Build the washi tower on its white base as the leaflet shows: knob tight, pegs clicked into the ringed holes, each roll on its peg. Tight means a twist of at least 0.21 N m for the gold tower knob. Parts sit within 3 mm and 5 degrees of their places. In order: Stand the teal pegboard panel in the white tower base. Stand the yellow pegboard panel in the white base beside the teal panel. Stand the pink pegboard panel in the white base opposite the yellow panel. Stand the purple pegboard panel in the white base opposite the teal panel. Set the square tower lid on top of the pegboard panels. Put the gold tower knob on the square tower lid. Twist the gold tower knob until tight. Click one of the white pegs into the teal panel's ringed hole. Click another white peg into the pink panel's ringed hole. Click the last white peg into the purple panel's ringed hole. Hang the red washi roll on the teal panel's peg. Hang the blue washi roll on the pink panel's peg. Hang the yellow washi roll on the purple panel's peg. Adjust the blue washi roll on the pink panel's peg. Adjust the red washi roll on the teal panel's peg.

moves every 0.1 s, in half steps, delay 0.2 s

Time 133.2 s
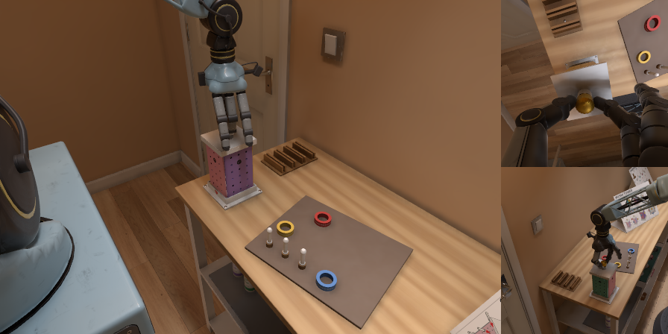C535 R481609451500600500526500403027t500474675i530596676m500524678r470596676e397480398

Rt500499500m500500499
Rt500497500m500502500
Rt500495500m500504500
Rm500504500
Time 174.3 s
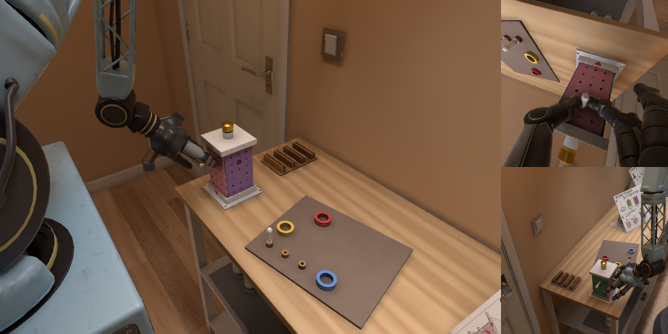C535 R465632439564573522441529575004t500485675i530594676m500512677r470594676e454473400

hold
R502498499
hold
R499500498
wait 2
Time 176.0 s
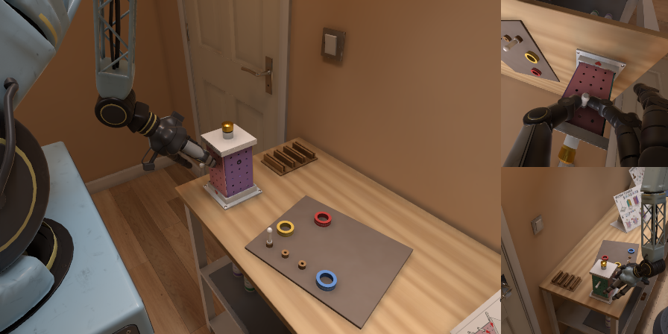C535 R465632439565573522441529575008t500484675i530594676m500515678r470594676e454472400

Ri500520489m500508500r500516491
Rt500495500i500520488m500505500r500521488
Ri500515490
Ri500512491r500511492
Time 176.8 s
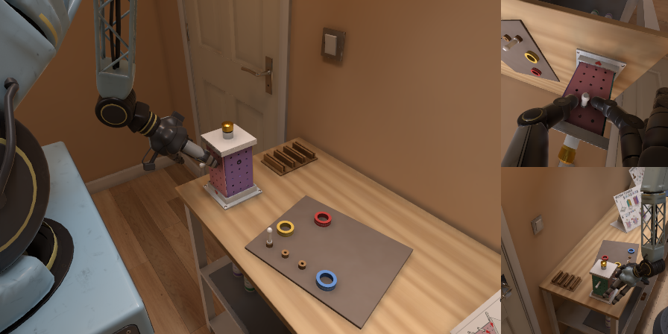C535 R466632440565573522441529575022t500476675i530622659m500522678r470621660e454472400

hold
hold
R495494499t500496500m500504500
R485484495
R472474488
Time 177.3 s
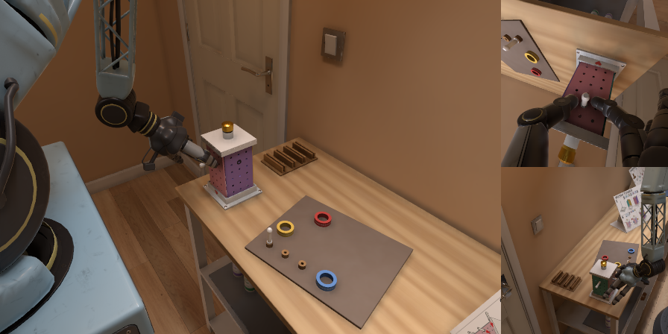C535 R466632440565573522441529575022t500476675i530624657m500522678r470624658e454472400

R464468477498500501500
R468464449492498514500
R484464424486496527500
R512472417481496534500e547420422
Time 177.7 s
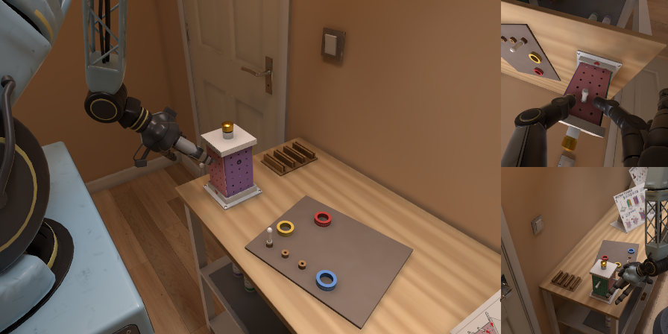C535 R460627437564573522440529575030t500473676i530625657m500526678r470624658e451468398

R529484426477496536500e537428423
R535492436474498536500e545442430
R536494442477498532500
R538496450480498530500
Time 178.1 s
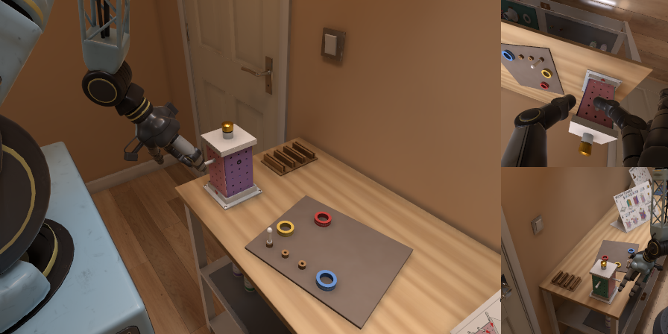C535 R460622421546587514432525569030t500473676i530625657m500526678r470624658e459453383

R536500454480498530500
R535500457479498528500e582496455
R540502458479498528500e581504460
R543506459478498526500e585512463
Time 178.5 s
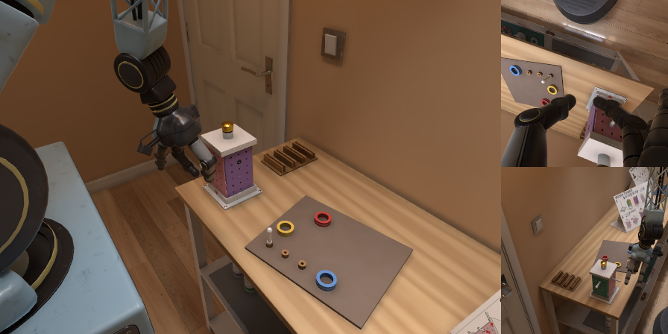C535 R467621410526596501426520564030t500473676i530625657m500526678r470624658e472447372

R543508459478498526500e592522463
R546510460478498529500e596530465
R555514459474498531500e600542470
R560518460471496533500e598554478
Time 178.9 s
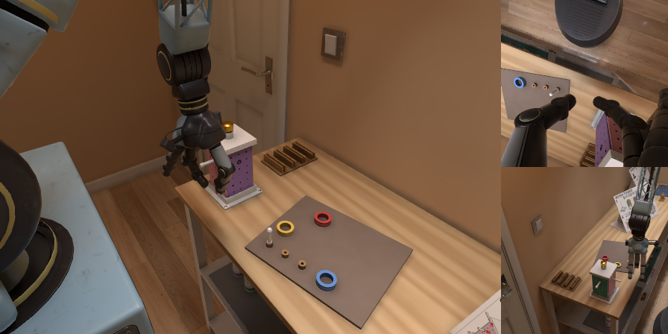C535 R475622401508599487421515559030t500473676i530625657m500526678r470624658e489449364

R567526464468496537500e593570493
R577536469463496540500e584590518
R586548480460496539500e572610544
R580554498461496536500e550620563
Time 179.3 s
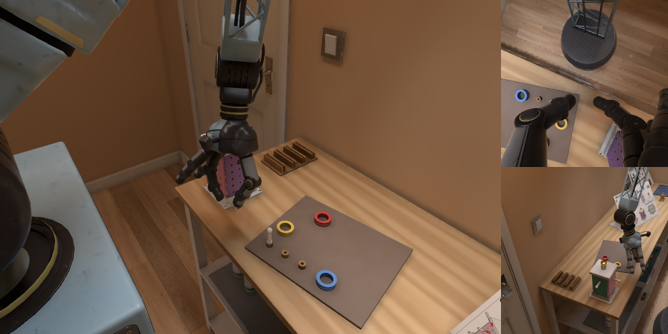C535 R486625392486594467417507555030t500473676i530625657m500526678r470624658e508459359

R568552509465496532500e532624572
R554546517472496523500e523612560
R543542519480496516500
R531532514487498510500
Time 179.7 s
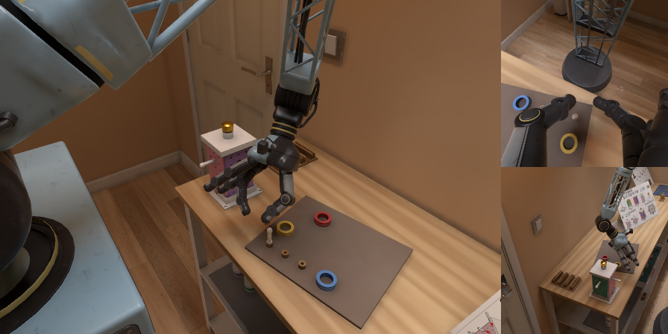C535 R502634391465575444414498551030t500473676i530625657m500526678r470624658e520482370

R521520509491498505500
R509508504
hold
hold
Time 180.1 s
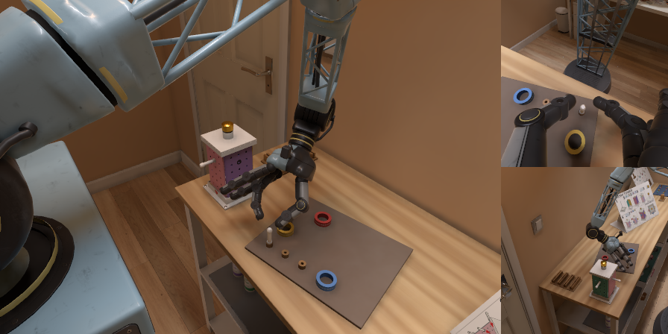C535 R509641394459565436414496550030t500473676i530625657m500526678r470624658e524498376

R500504500
R500522500t500503500m500497500
R500540500t500502500i500499501
R498544501t500507498i500495504m500490497r500498502
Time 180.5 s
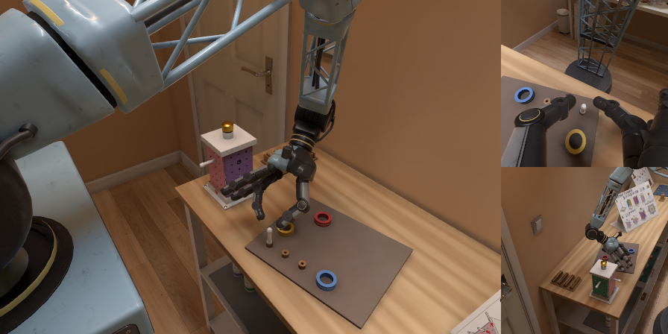C535 R509641394460565435413496550030t500473676i530625657m500526678r470624658e524499377

R498540501498500501500t500501500i500501500m500499500r500501499
R500534500t500503499i500501500m500496499r500501499
R500532500t500506499i500496504m500492498r500498502
R499524498t500499501i500501500m500501501r500502498
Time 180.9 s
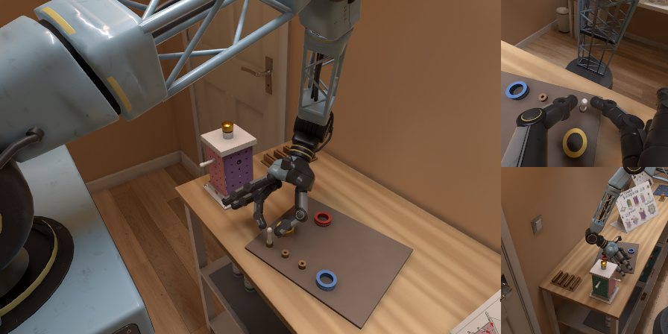C535 R509650394459564435413496550020t500477675i530622659m500519676r470623659e525507379

R499516498m500504502
hold
hold
Rt500501500i500502498m500499500
